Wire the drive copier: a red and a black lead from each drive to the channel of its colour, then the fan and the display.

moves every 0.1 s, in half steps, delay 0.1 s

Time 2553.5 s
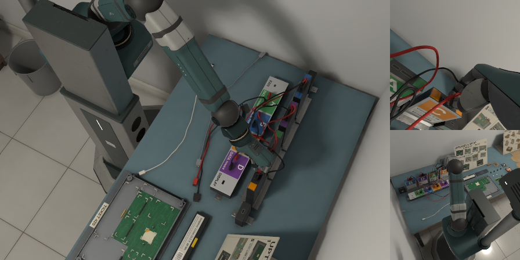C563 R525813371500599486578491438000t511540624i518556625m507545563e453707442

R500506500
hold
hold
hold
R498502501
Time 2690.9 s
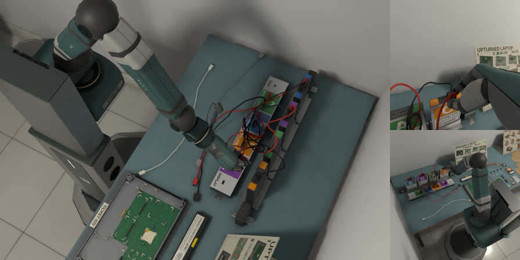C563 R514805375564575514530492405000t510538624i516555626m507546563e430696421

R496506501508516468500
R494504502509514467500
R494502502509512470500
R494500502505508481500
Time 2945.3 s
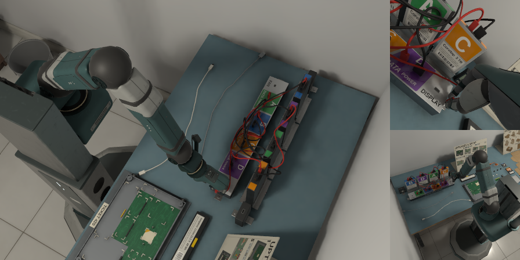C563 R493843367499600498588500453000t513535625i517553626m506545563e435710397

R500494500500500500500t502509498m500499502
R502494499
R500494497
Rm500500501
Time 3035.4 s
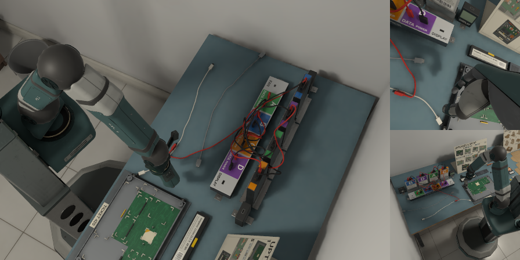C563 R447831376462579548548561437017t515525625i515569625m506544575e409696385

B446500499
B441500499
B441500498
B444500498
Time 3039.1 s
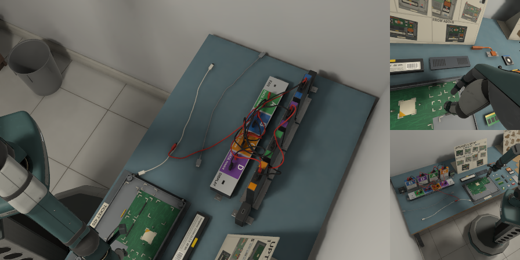C563 R429833313509591541532536413011t515528624i516566626m506544574e382696339

R576522581492490471500
R570520586494488469500
R563516591496488467500
R556512598498488467500
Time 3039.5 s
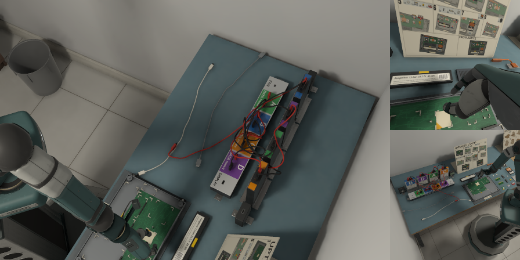C563 R445837329525589537546523414012t515527624i516566626m506544574e393701345

R547506603502488468500
R539502606504486468500
R530500609506486469500
R524498608508484469500
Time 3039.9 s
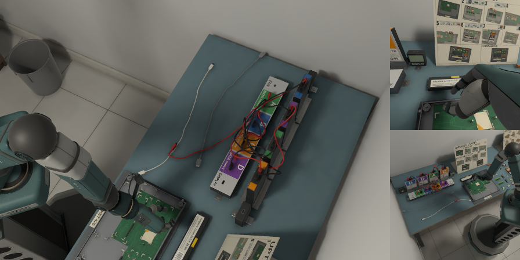C563 R455837350541581541558512419012t515527624i516566626m506544574e402707354

R514500611510484469500
R506502612512484469500
R498504611514482470500
R490510610516482470500
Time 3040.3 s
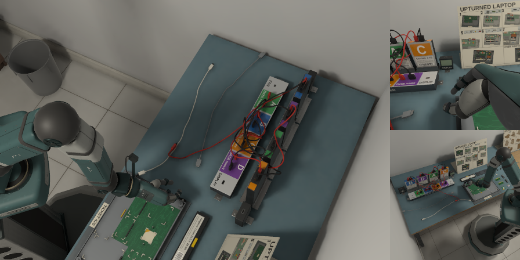C563 R458837373552568552568503427012t515527624i516566626m506544574e411716366

R480520606518482472500
R471528601519482474500
R464536588519482478500
R463542570516484482500
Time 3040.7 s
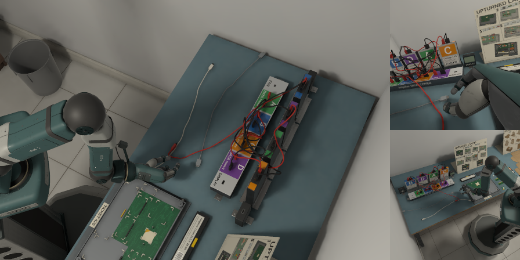C563 R454840394556550566577497437012t515527624i516566626m506544574e420734381

R472546541510490487500
R486544514
R496528501
R500510500
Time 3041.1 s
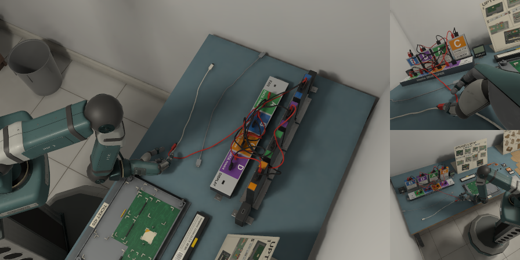C563 R449849402555542572581495441012t515527624i516566626m506544574e424748386

hold
R500500500
R502500502t500502500i500497500
R518508518502496502500i500498500
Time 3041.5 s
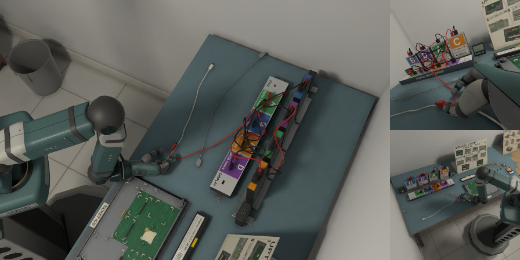C563 R449850402555542572581495441012t515528624i516566626m506544574e424748386

R532516536504494503500
R530520536502494500500
R519522525502496500500
R509514511
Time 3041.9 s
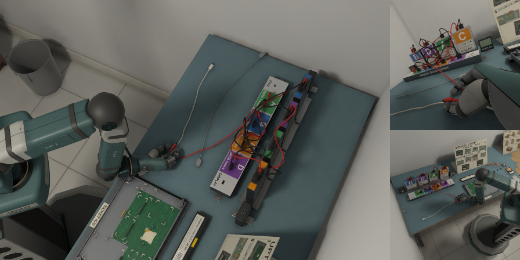C563 R455854409552540575583497444010t516529624i516565626m506544574e423751390

hold
hold
R502500500t500505500i500493500
hold
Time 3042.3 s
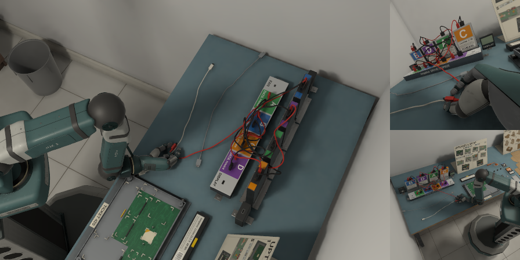C563 R455854409552540575583497444008t516530624i516564626m506544574e423751390

R500500500i500493500
Rt500505500i501493500
Ri501493500
Rt499505500i501492499
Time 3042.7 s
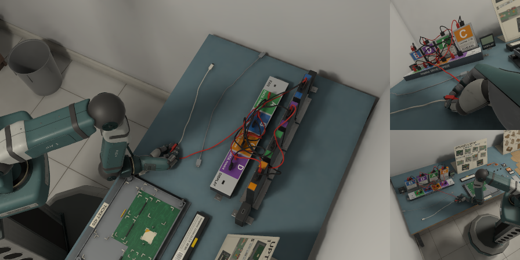C563 R455854409552540575583497444000t516535625i516556627m506544574e423751390

Rt500504499i501493498
Rt500509497i501489496m500500498
Rt501514495i503485494m500500497
Rt501515495i503484494
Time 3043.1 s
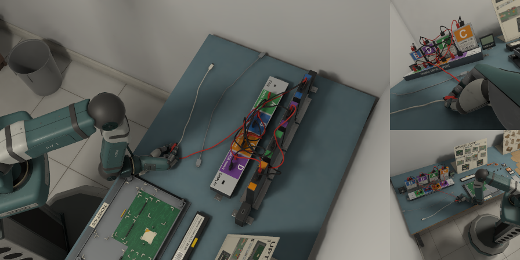C563 R455854409552540575583497444000t515535625i516553626m506544573e423751390

Rm500500497
Rm500500497
Rm500500497
hold
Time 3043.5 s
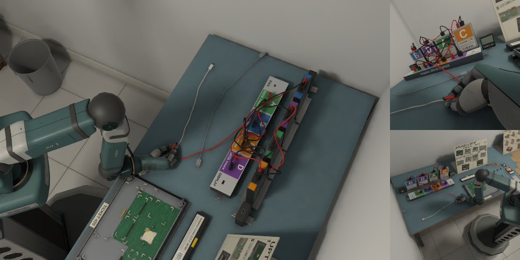C563 R455854409552540575583497444000t516535625i518553626m506544569e423751390

Rm500500497
hold
hold
Rm500500497
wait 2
R502482500m500501498
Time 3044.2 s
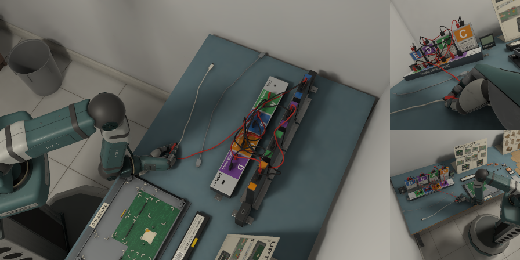C563 R455854409552540575583497444000t516535625i518553626m506544564e423751390

R506464499498500500500
R510450499494500501500
R510450503489498505500
R503466521483490508500
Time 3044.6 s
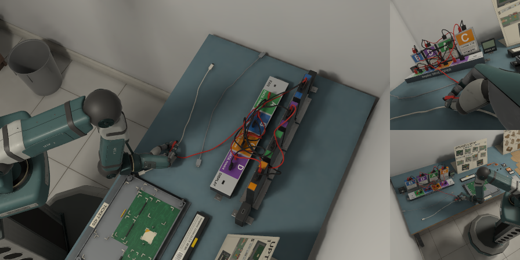C563 R457847409551543574583496445000t515535625i518553626m506545563e420739389

R495486540477482509500
R487500551472478511500
R483504552472476511500
R477504551472476511500
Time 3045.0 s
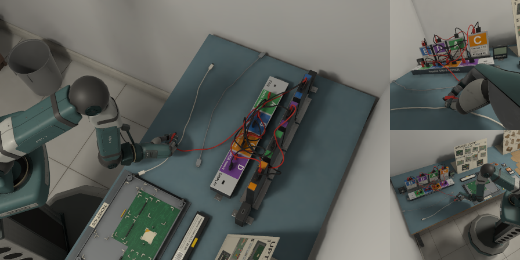C563 R455845417538559571590493457000t515535625i518553626m506545563e414729394

R473504549472474511500
R471504549473474509500
R470502546475474509500
R468500544475474509500
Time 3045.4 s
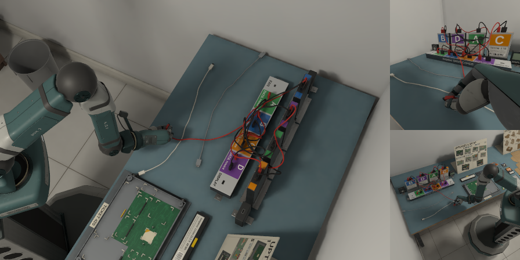C563 R449846427522575563597493476000t515535625i518553626m506545563e408722399

R464500542475474509500
R463498539477474507500
R461496535477472507500
R459496533477472507500
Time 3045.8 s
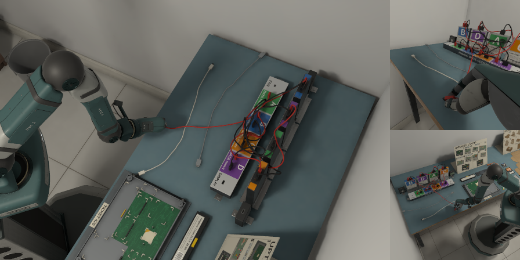C563 R441847435506586551600496496000t515535625i518553626m506545563e401716402

R457494533477472507500
R456492531477470505500
R454492526477470505500
R452490524477470507500
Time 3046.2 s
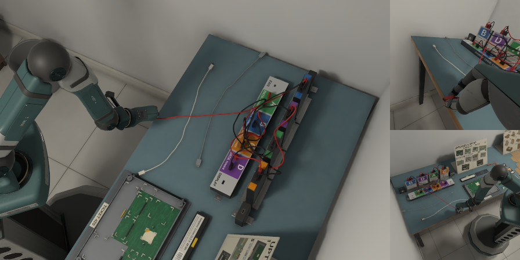C563 R431846440493593535598501518000t514536625i517553626m506545563e394710405

R453488522479470507500
R451488520479470505500
R448488515479470505500
R446486513479470505500
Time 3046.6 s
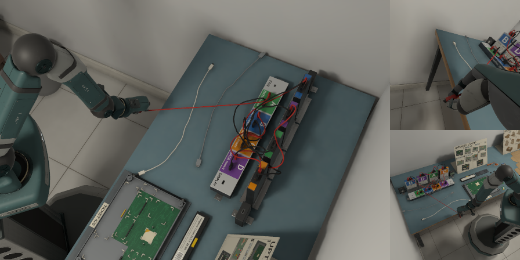C563 R421844444483597517592509538000t510539623i518555627m506545563e387705406

R446484509479470505500
R449482507481468506500
R451480508481468506500i501491496
R449480505481468506500
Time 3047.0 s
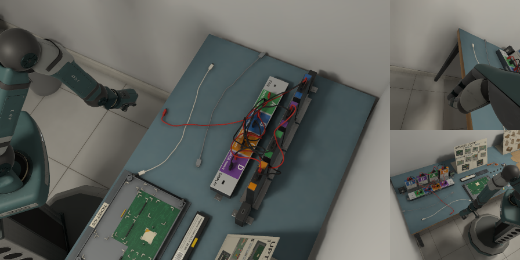C563 R410840445478598498581519556000t511542623i518548624m506545563e379700405

R449480503481468506500
R449478501481468506500
R450476499483468506500
R450474496483468506500t505504499i500494498m500500499
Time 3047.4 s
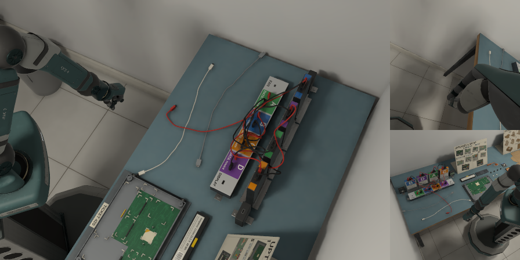C563 R400836444477595479565531570000t511542623i518548624m506545563e372696404

R452476494483470506500t504499501i499500500m500500501
R470484496489482505500t504499500m500499502
Rt504501500m500499504
Rm500499504
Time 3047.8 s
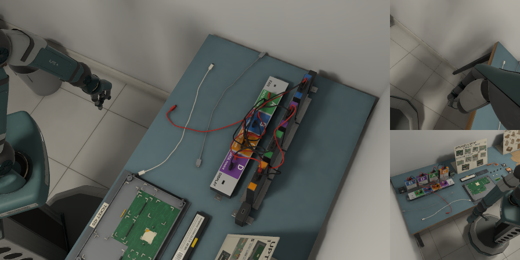C563 R392831442479592467551539577000t511539623i518548625m506544564e368693402

R500500502500500500500i501500500
R502500500500502500500i501501500m500500502
R517498494504514501500t503498500i500505501m500500503
R536496489506528501500t503491500i499514502m500500505
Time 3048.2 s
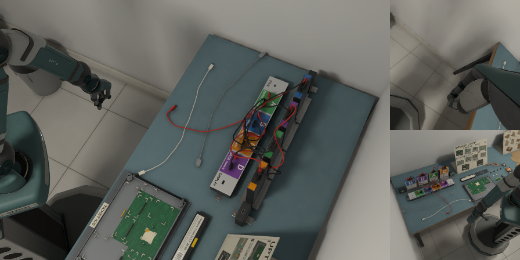C563 R393831442478592467552539576000t511539623i519548625m506544567e369693402

R546494484506534501500t503487501i499521502m500500506
R547494482508536501500t502488501i498521502m500500505
R547494480508536501500i498511499
R547494478508534501500t500497500
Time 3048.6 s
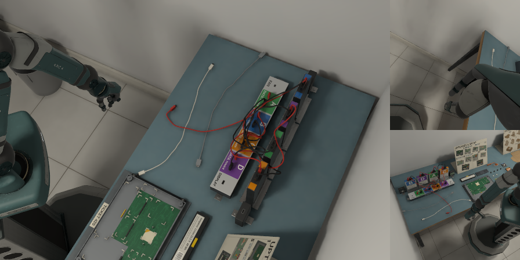C563 R401830440471593479569536562013t514527624i517566627m506544574e372693399

R548492476508534501500t501500500
R548492474508534501500
R548494472508534501500
R548494470508534501500t500501500i499500500
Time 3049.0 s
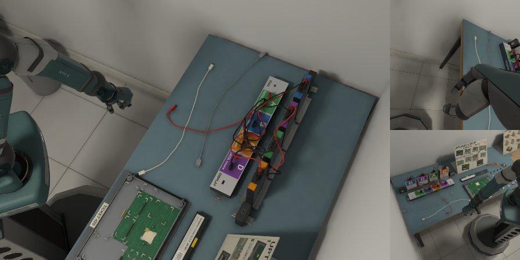C563 R411829436466594492583534545014t515526624i516567626m506544574e375693395

R547492468508534499500
R547492468508534499500
R547492466508534499500
R547492464508534499500
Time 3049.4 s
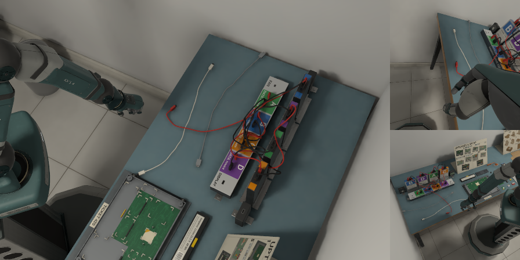C563 R420827430466594507592532524014t515527624i515567626m506544574e378692391

R545492462508534499500
R544492459508534499500
R544492459508534499500
R544492457508534499500
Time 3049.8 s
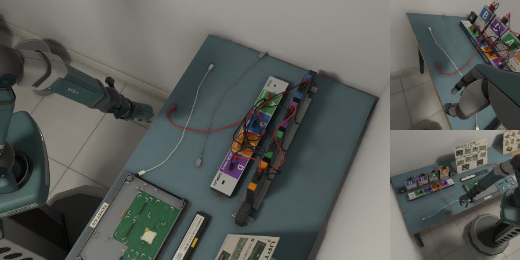C563 R430825423470593521595531502013t515527624i515567626m506544574e380692386

R542490455508534499500
R540490453510534499500
R539492451510536497500
R536492452508532497500
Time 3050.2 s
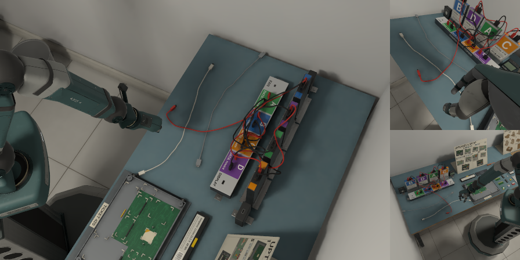C563 R439823415477591534593531480013t515527624i515567626m506544574e381692382

R524494469504520499500
hold
R501500496
hold
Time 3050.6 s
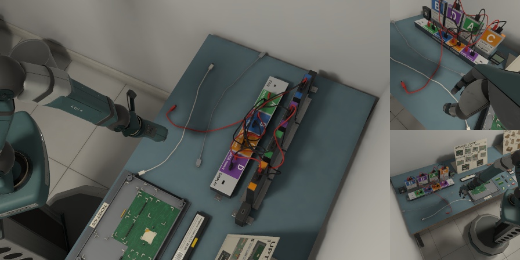C563 R443822410482590540590531470013t515527624i515567626m506544574e382692380

R500500498500500500500
hold
B500500502
B499500508
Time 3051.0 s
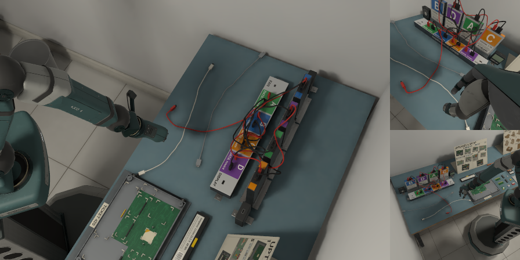C563 R443822410482590540590531469013t515527624i515567626m506544574e382692380

B497500517
B495500526
B493500534
B492500542
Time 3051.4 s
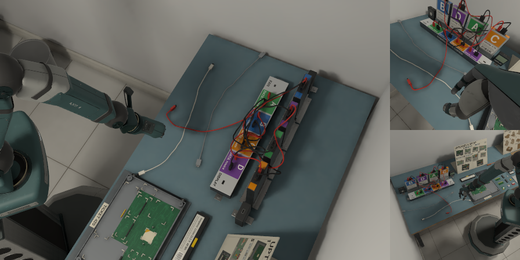C563 R439822416480590539592531475013t515527624i515567626m506544574e378692383

R498500502 B491500550
B490499557
B489499564
B488499569
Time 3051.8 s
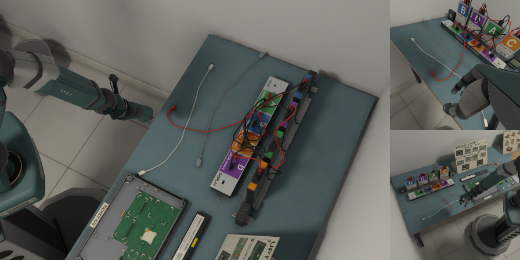C563 R425823431474590535594531489013t515527624i515567626m506544574e370692390

B487499573
B486499577
B485499580
B485499582
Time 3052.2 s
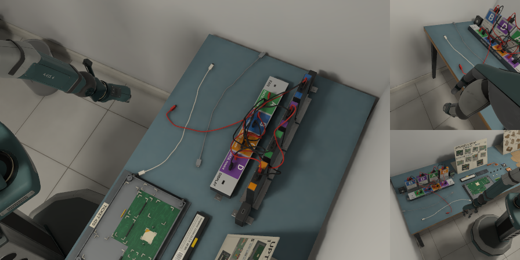C563 R402822448467590529594531510013t515527624i515567626m506544574e358692396

B485499584
R499500502 B485499584
B485499583
B485499582
